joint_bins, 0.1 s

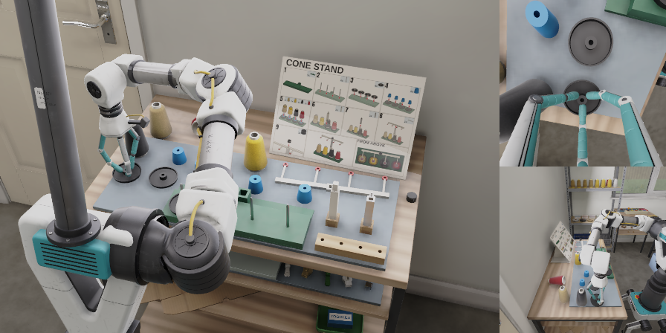R joints 115 -4 -109 71 -71 76 90, 543 196 29, 0 0 -100, -94 34 0, 18, tips 0 -15 200, 12 7 200, -14 8 199. Torso joints 196. Base. Camera -488 -485 1103, 70 22 -68, 26 -96 -4

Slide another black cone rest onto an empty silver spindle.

128 128 128 128 128 128 128 23 128 130 128 126 127 127 128 128 128 128 128 128 128
